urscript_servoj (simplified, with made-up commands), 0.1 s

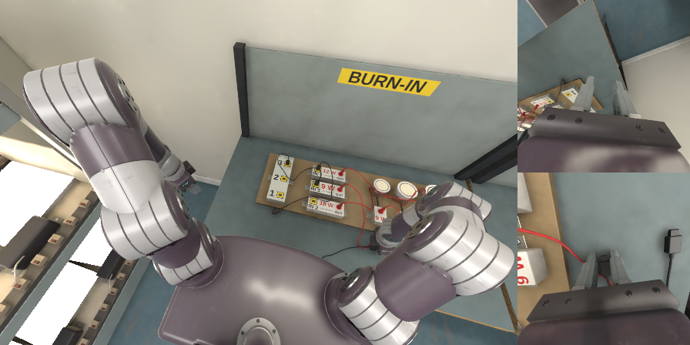R joints 33 40 64 71 -114 13 -17, 321 -414 17, 3 -26 -96, -99 -12 1, 26. L joints 42 5 28 128 36 20 -111, 287 329 264, 17 -12 -98, 57 82 0, 36. Torso joints 829. Base. Camera 9 17 891, 52 14 -84, 25 -97 0
right: servoj([0.5802, 0.7033, 1.1169, 1.2436, -1.9865, 0.2263, -0.2956])
right: rq_move(185)
left: servoj([0.7272, 0.0810, 0.4840, 2.2339, 0.6271, 0.3535, -1.9298])
left: rq_move(158)
set_torso([0.829])
set_base([0.000, 0.000, 0.0000])

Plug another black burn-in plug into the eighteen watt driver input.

right: servoj([0.5661, 0.6930, 1.1458, 1.2287, -1.9932, 0.2300, -0.2739])
